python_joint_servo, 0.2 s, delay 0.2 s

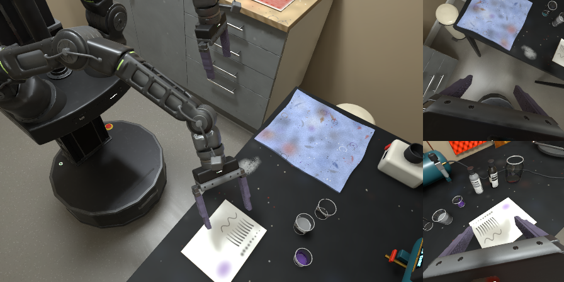R joints -42 74 -46 56 -13 40 61, 775 -57 87, 59 -31 -74, -44 -90 2, 110. L joints 98 -35 77 112 21 56 -17, 483 283 218, 25 5 -97, 20 -98 0, 110. Torso joints 469. Camera 895 -324 807, -34 48 -81, 79 61 3
right.servo_j([-0.733, 1.290, -0.799, 0.984, -0.228, 0.690, 1.063])
right.gripper.move(0.110)
left.servo_j([1.712, -0.613, 1.339, 1.946, 0.367, 0.973, -0.292])
left.gripper.move(0.110)
torso.move(0.469)

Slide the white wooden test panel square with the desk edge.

right.servo_j([-0.855, 1.125, -0.844, 1.237, -0.257, 0.636, 1.053])
left.servo_j([1.714, -0.613, 1.340, 1.946, 0.368, 0.973, -0.292])
